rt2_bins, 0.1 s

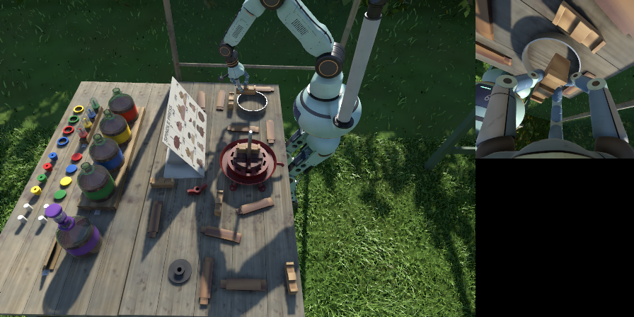R 366 -141 131, -32 0 -95, 1 -100 0, 26, tips 0 -27 147, 13 12 143, -13 12 143. Base. Camera 387 1149 1165, -1 -61 -79, -100 -2 3

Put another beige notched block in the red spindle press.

0 128 130 130 129 128 132 235 128 128 128 128 128 128 128 128 128 128 128 128
